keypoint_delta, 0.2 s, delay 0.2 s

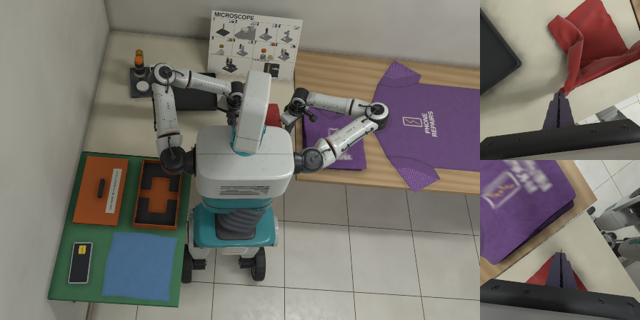R 390 1708 1072, 0 100 0, -74 0 -67, 2. L 138 1707 1083, 1 100 0, 93 -1 -37, 2. Base. Camera 1789, 9 88 47, 99 -10 0

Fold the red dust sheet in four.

R500542458505500500498499494 L497541457502501499494501502 B500500500
